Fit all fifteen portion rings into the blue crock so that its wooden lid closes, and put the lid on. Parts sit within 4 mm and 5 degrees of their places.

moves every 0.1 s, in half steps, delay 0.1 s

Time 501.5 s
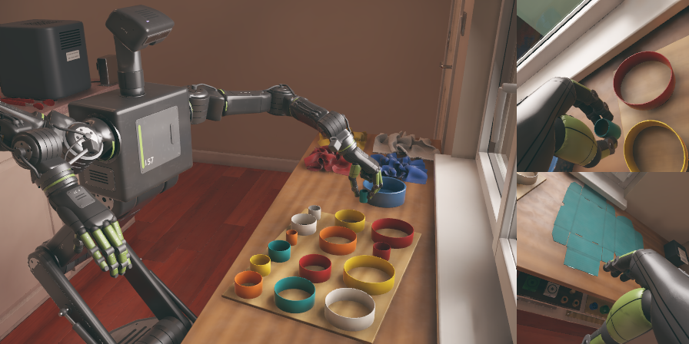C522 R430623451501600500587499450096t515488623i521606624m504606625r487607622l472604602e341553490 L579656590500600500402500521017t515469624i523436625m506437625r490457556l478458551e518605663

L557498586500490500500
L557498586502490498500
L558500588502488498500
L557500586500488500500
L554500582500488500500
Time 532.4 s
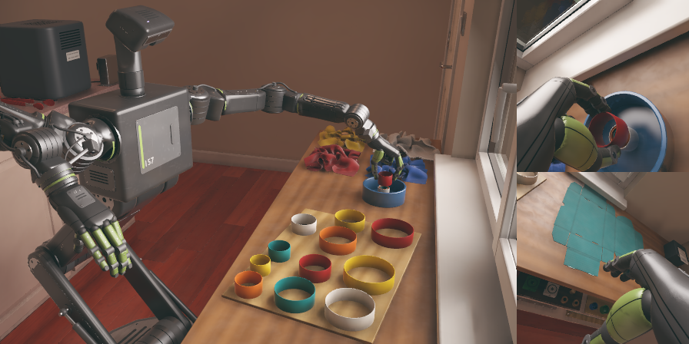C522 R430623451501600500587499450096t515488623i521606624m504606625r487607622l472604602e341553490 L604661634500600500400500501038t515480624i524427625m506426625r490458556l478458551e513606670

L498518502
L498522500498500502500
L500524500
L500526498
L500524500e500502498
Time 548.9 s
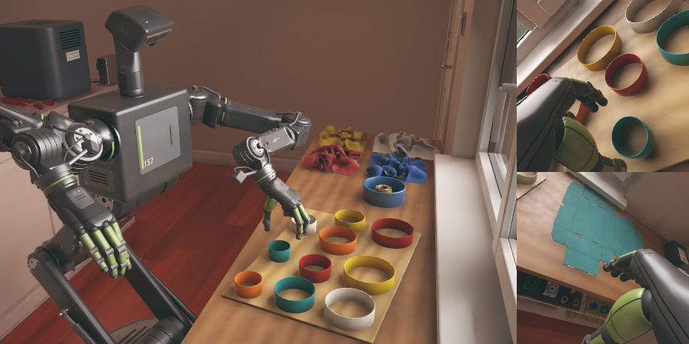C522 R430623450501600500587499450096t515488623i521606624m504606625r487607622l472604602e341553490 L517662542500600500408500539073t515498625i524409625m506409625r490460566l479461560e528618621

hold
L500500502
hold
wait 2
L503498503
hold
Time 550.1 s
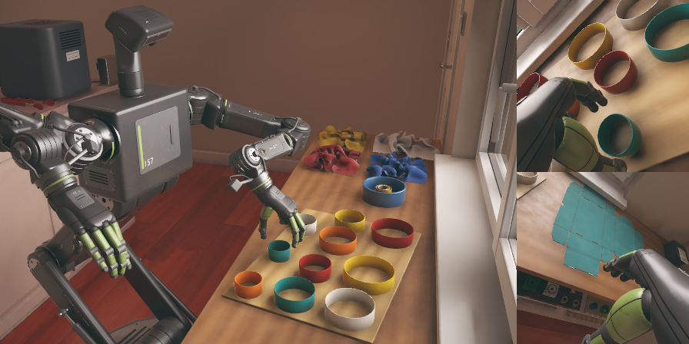C522 R430623450501600500587499450096t515488623i521606624m504606625r487607622l472604602e341553490 L515667541500600500408500540073t515498625i524409625m506409625r490460566l479461560e527621620

L500528502
L500516502
hold
hold
L500500500t500495500i500506500m500506500
L500502500t500489500i500512500m500512500
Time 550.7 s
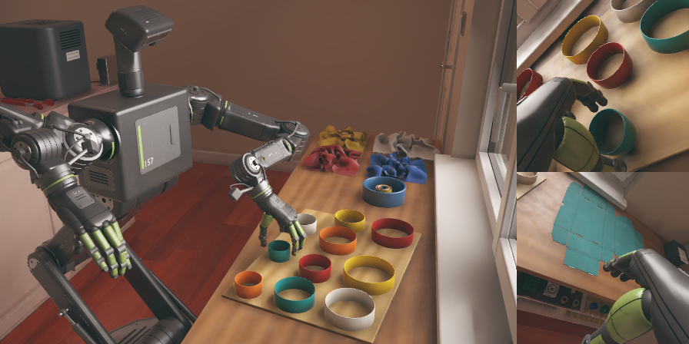C522 R430623450501600500587499450096t515488623i521606624m504606625r487607622l472604602e341553490 L515672541500600500408500540073t515497625i524409625m506409625r490460566l479461560e526624620

Lt500489500i500512500m500512500
Lt500490500i500505500m500505500
Lt500501500
Lt500497500i499502500m500502500l500500499
Lt501493499i499505499m500505499r500500497l500500498
L500496502t501489499i499506500m500506499l500500497
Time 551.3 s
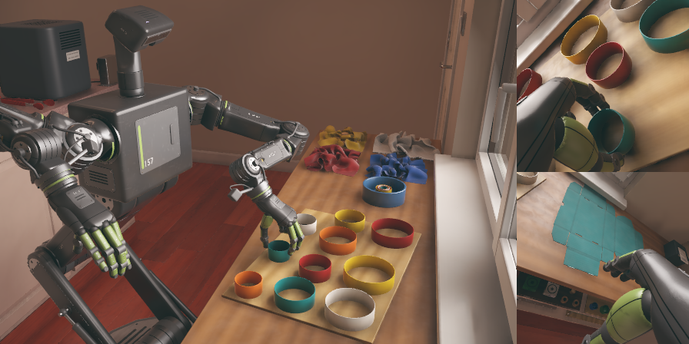C522 R430623450501600500587499450096t515488623i521606624m504606625r487607622l472604602e341553490 L515672541500600500408500540055t515489625i524420626m506419626r490460566l479461559e526624620

L500478502r500500497e505484497
L503456503t500488499i500507500m500507499r500500497l501500497e510470498
L508438510r500500497
L519430523500498500500r500500497l501499498
L543448546500494500500t500487499i499506499r500500497l500500498
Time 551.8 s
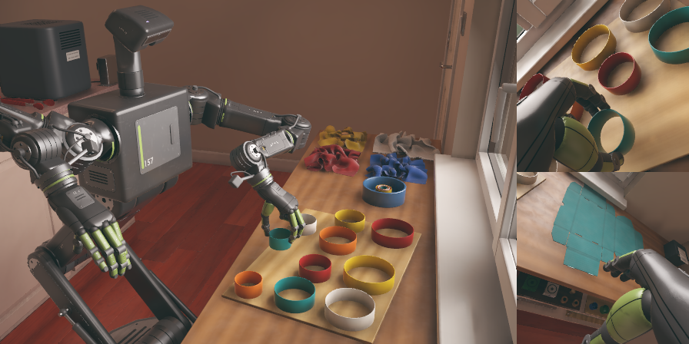C522 R430623450501600500587499450096t515488623i521606624m504606625r487607622l472604602e341553490 L516662542500600500408500539052t515488624i524421626m506421625r491460561l479461555e528619620

L563470566500492500500
L571488575500492500500r500499497l500500498
L574496576500492500500e482480596
L574498576500490500500e477478593
L573498574500490500500t501487499r499499499l500499499e473480585
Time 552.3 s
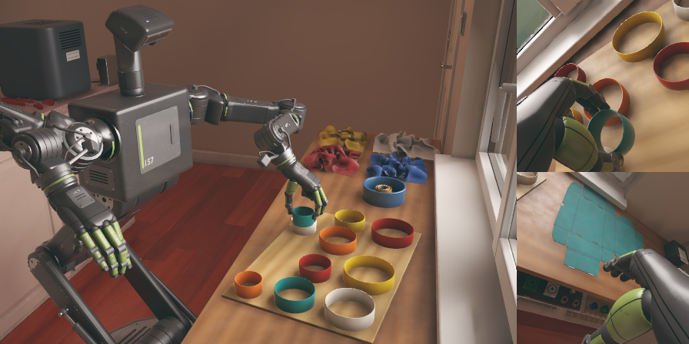C522 R430623450501600500587499450096t515488623i521606624m504606625r487607622l472604602e341553490 L534656561500600500405500532052t515488624i524421625m506421625r491459557l479460552e526612642

L574500576500490500500e469482576
L573500574500490500500e468484570
L571500575500490500500r500498499l500499499e468484560
L572500577500492500500
L573498574500492500500
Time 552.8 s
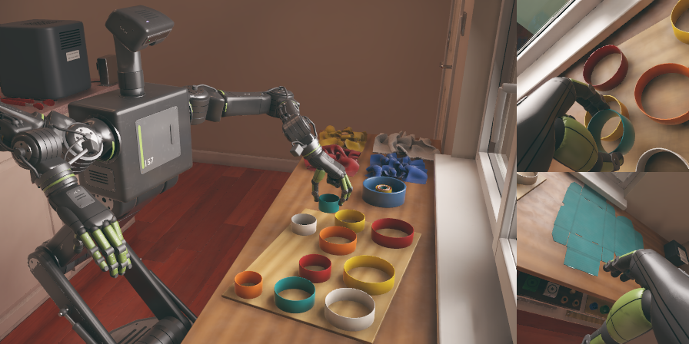C522 R430623451501600500587499450096t515488623i521606624m504606625r487607622l472604602e341553490 L554656582500600500403500523052t515488624i524421625m506421625r490458556l478459551e518607662

L573498574500490498500
L571500575500490498500
L573500574500490500500
L573498574500490500500
L573498574500490500500
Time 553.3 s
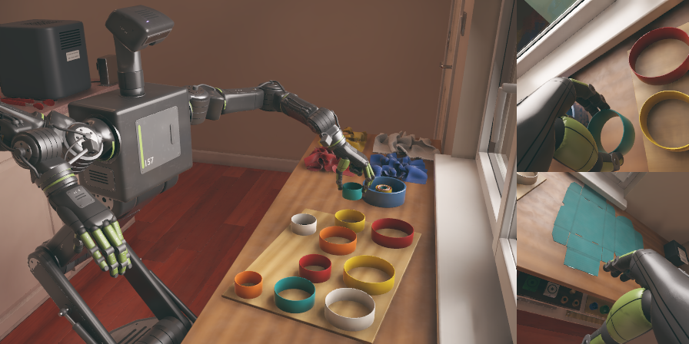C522 R430623451501600500587499450096t515488623i521606624m504606625r487607622l472604602e341553490 L572656601500600500401500516052t515488624i524421625m506421625r490457556l478458551e511605672

L573500574500490500500
L573500574500490498500
L571500573502492498500e503494497
L569500573502492500500
L562502562500492498500
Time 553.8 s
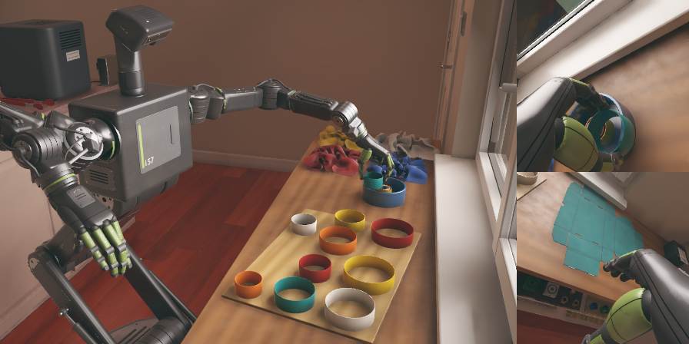C522 R430623451501600500587499450096t515488623i521606624m504606625r487607622l472604602e341553490 L594656624499600500400499506052t515488624i524421625m506421625r490457556l478458551e510604673

L552508552500492498500
L534514534
L518520519
L508514507502498500500
hold
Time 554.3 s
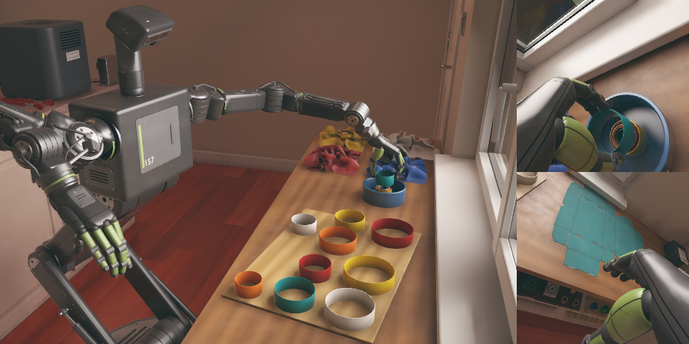C522 R430623451501600500587499450096t515488623i521606624m504606625r487607622l472604602e341553490 L604661635500600500400500502052t515488624i524421625m506421625r490457556l478458551e512605670

hold
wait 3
L500498498
L497498497
hold
L500498498
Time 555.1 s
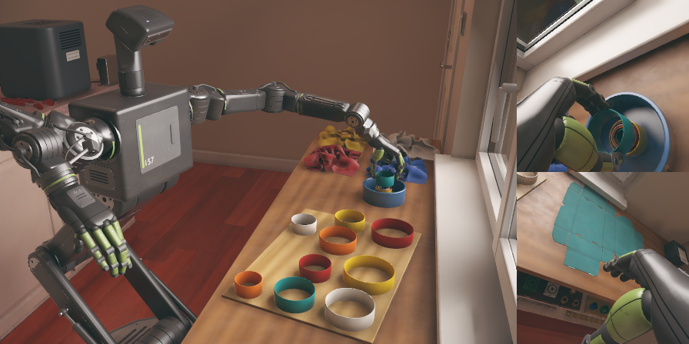C522 R430623451501600500587499450096t515488623i521606624m504606625r487607622l472604602e341553490 L604661634500600500400500501052t515488624i524421625m506421625r490457556l478458551e513605670

hold
hold
L499504496
L498514492
L499520494
L500524498
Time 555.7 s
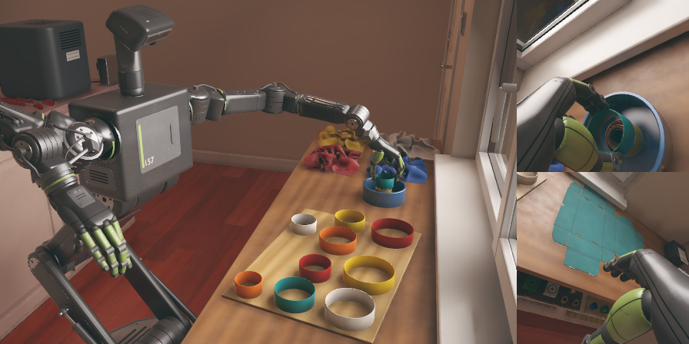C522 R430623451501600500587499450096t515488623i521606624m504606625r487607622l472604602e341553490 L604663633500600500400500501052t515488624i524421625m506421625r490457556l478458551e513606669

L498526500
L498526500
L500526500
L500524500
L500518500
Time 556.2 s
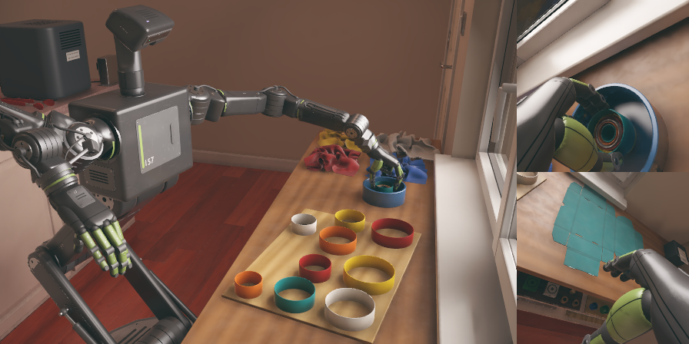C522 R430623451501600500587499450096t515488623i521606624m504606625r487607622l472604602e341553490 L604670634500600500400500501052t515488624i524421625m506421625r490457556l478458551e513608669

L500512502
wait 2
L500498500t501491499i500504499m500505499
Lt500497500i500501500m500502500
L500496500t500501500i500499500m500499500
L500494500t500503500i500497500m500497500
L500480498t500505500i500495500m500495500
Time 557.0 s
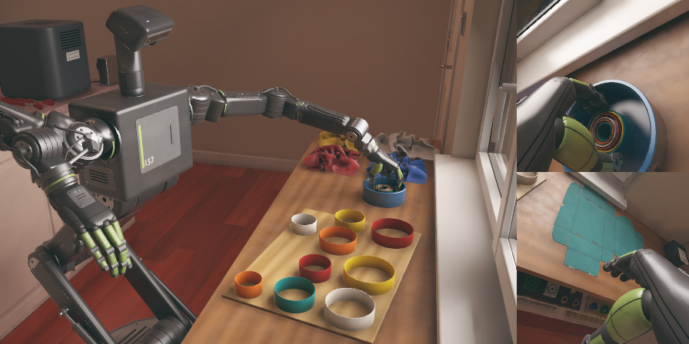C522 R430623451501600500587499450096t515488623i521606624m504606625r487607622l472604602e341553490 L604672634500600500400500501054t515490624i524421625m506420626r490457556l478458551e513609668

L500464498t500507500i500491500m500491500r500502504l500501504
L500456498t500504500i500493500m500493500r500501504l500501503
L500458500t500501500m500496500r500502507l501502506
L500474500l500501503
Lr500500504l500500503
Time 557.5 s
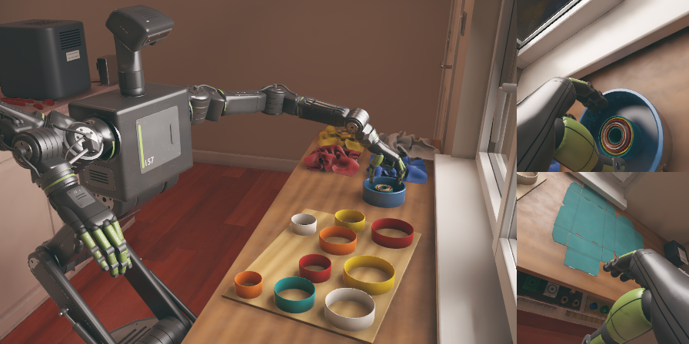C522 R430623451501600500587499450096t515488623i521606624m504606625r487607622l472604602e341553490 L604664634500600500400500501069t515496624i524412625m506411626r490459560l478460555e513607669

L500498498r500500502l500500502
Lr500500502
L497496497t500506500i500494500m500494500
L489488488500502500500r500500502l501500501
L478480474500504500500
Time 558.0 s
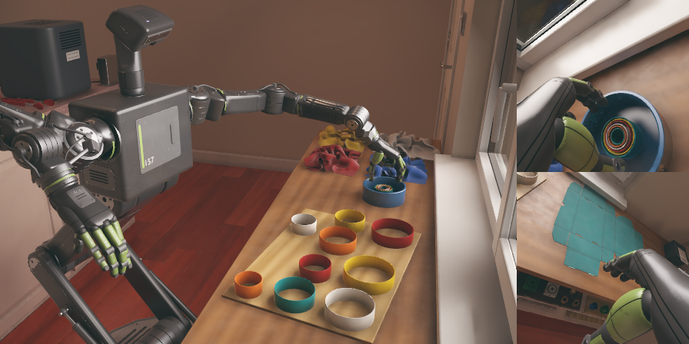C522 R430623451501600500587499450096t515488623i521606624m504606625r487607622l472604602e341553490 L604663633500600500400500501075t515498625i524408625m506408626r490459565l478461558e513607669

L461480453500508500500e492486512
L445488434500510500500
L437494425500512500500
L432498420500514500500
L431498418500514500500
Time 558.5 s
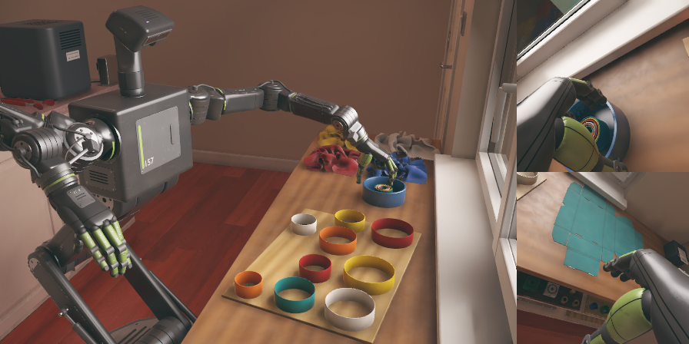C522 R430623451501600500587499450096t515488623i521606624m504606625r487607622l472604602e341553490 L591659617501600500401501510080t515501624i524406625m506405626r490459566l479460559e511605672

L431498418498512502500
L433498418498512502500
L433500418500512502500
L432500418500514500500e519502475
L432500420500514500500
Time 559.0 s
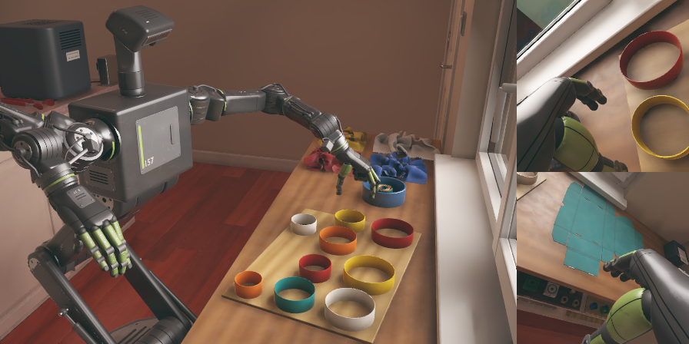C522 R430623451501600500587499450096t515488623i521606624m504606625r487607622l472604602e341553490 L572659595500600500402500522080t515501624i524406625m506405626r490459566l479460559e513606669

L434498420500512502500
L434498420500512502500
L434498420500514500500
L434500420500514500500
L432500418500512502500
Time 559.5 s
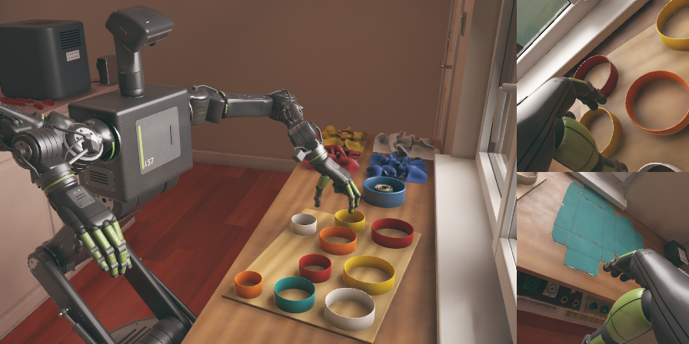C522 R430623450501600500587499450096t515488623i521606624m504606625r487607622l472604602e341553490 L553659572500600500406500534080t515501624i524406625m506405626r490459566l479460559e520609659

L432498420500512500500e528512431
L434498420500512500500e526510429
L434498420500514500500e522512420
L432500420500514500500e519512414
L434500422500512500500
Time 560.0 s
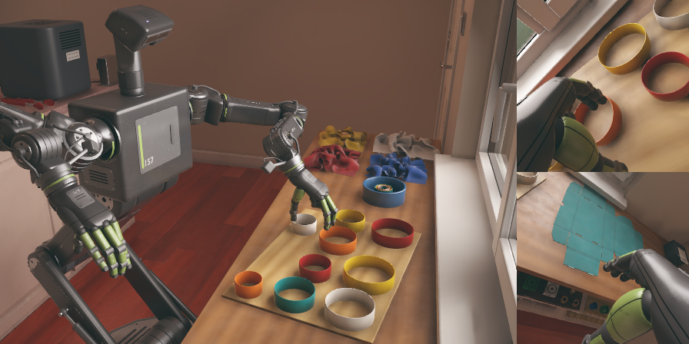C522 R430623450501600500587499450096t515488623i521606624m504606625r487607622l472604602e341553490 L534659549500600500411500546080t515501624i524406625m506405626r490459566l479460559e527613639

L434498420498512502500
L432498420498512502500
L432500422500514500500
L432498420500514500500e490502404
L434498422500512500500e484498405
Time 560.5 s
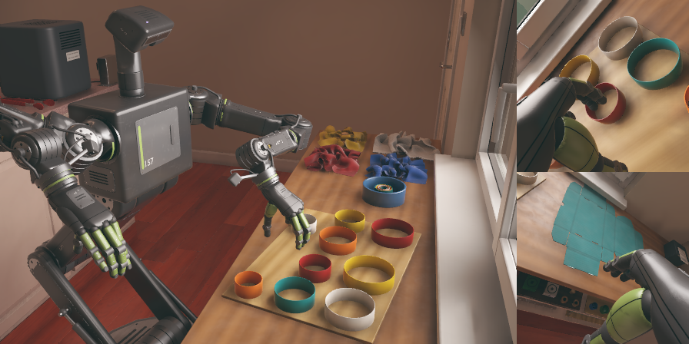C522 R430623450501600500587499450096t515488623i521606624m504606625r487607622l472604602e341553490 L516659527500600500417500556080t515501624i524406625m506405626r490459566l479460559e528617613

L435500424500512500500e476502407
L437504424498512500500e471506414
L442510431498512500500e470508425
L457522452498508500500e472514447
L474530473498504500500e482516471
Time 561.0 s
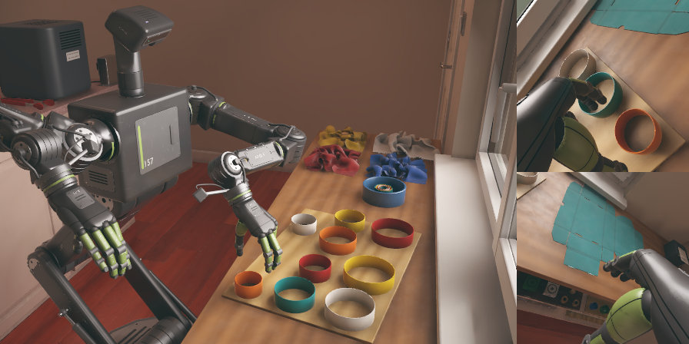C522 R430623450501600500587499450096t515488623i521606624m504606625r487607622l472604602e341553490 L498661506500600500424499565081t515501624i524406625m506405626r490459566l479460559e522618589

L490520490e492510490
L498506498
hold
hold
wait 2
L501498504
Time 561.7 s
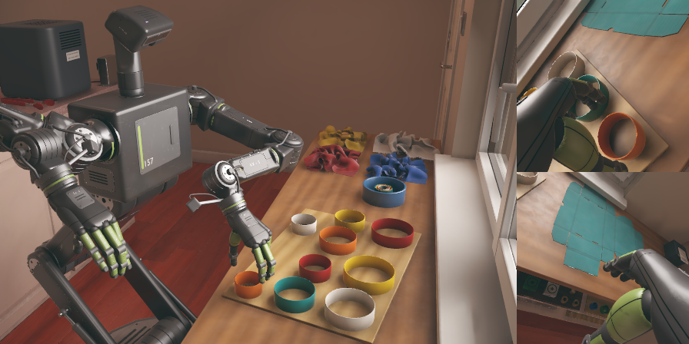C522 R430623450501600500587499450096t515488623i521606624m504606625r487607622l472604602e341553490 L496665503500600500425500566081t515501624i524406625m506405626r490459566l479460559e519620585

L503498505
hold
hold
hold
L498514500
L495526497
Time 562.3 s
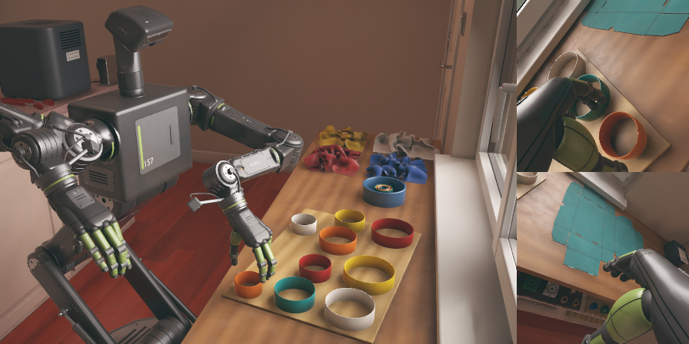C522 R430623450501600500587499450096t515488623i521606624m504606625r487607622l472604602e341553490 L497665504500600500425500566081t515501624i524406625m506405626r490459566l479460559e520620585

L496530499
L498526500
L502514502
L500504502
hold
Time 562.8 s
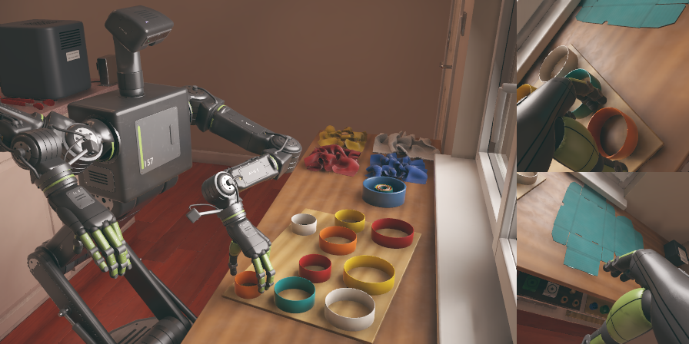C522 R430623450501600500587499450096t515488623i521606624m504606625r487607622l472604602e341553490 L496672503500600500425500566081t515501624i524406625m506405626r490459566l479460559e518624585

hold
L500500502t500494500i500506500m500506500
Lt500488500i500512500m500512500
Li500512500m500512500
L500500502t500498500i499500500m500502500
Lt500496500i499501500m500501499r500500499
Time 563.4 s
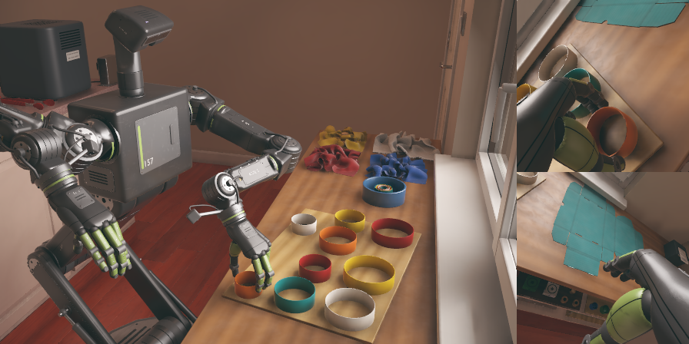C522 R430623450501600500587499450096t515488623i521606624m504606625r487607622l472604602e341553490 L496672503500600500425500566062t515492625i524416625m506415626r490459566l479460559e518624585

Lt501491500i499503500m500503499r500500497l500500498
Lt501488500i500506500m500505499
L500494502r500500497l500500497
L500476502t500489499i500507499m500507499r500500497
L503454503i500507500l501499498
